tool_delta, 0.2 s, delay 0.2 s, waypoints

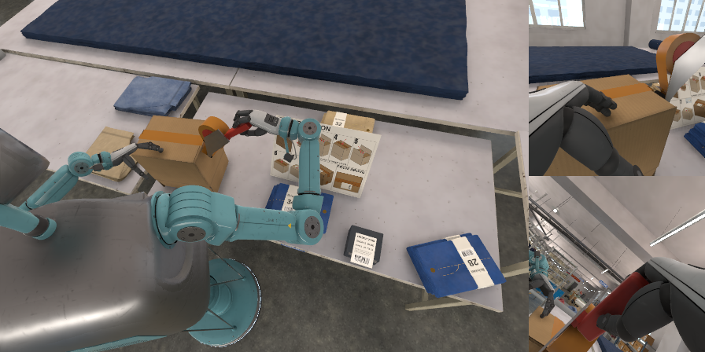R -148 639 544, -81 53 23, -51 -85 17, 15, tips 19 31 124, 20 62 125, 3 60 124. L -502 774 520, 70 70 -15, -32 11 -94, 96, tips 15 12 123, 21 -106 124, 5 -104 125. Base. Camera 1850, -9 87 49, 99 11 0

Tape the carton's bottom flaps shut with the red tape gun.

R506501499499500500485t502534486i501479492m501493497 L497503505497500498500t501499501i500500500m497504501 B500500500
